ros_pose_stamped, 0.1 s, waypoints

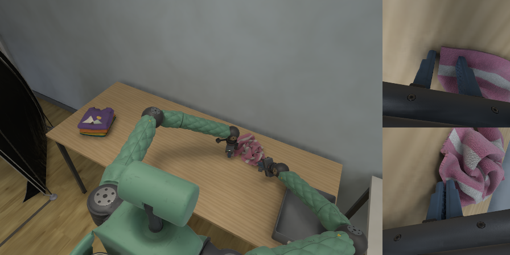R 914 -154 22, 46 61 -64, 38 51 77, 3. L 905 49 14, 8 -1 -100, 98 19 8, 31. Base. Camera -189 -260 1332, 63 35 -70, 49 -87 1
right_pose: {position: {x: 0.9139, y: -0.1545, z: 0.0222}, orientation: {x: 0.287, y: 0.859, z: 0.402, w: 0.136}}
right_gripper: {position: 0.0026}
left_pose: {position: {x: 0.9053, y: 0.0491, z: 0.0143}, orientation: {x: 0.638, y: 0.769, z: 0.020, w: 0.036}}
left_gripper: {position: 0.0313}
base: {forward: 0.0000, left: 0.0000, turn_left: 0.000}

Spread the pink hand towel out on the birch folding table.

right_pose: {position: {x: 0.9140, y: -0.1549, z: 0.0219}, orientation: {x: 0.289, y: 0.859, z: 0.400, w: 0.135}}
right_gripper: {position: 0.0000}
left_pose: {position: {x: 0.9067, y: 0.0491, z: 0.0118}, orientation: {x: 0.638, y: 0.769, z: 0.025, w: 0.039}}
left_gripper: {position: 0.0263}
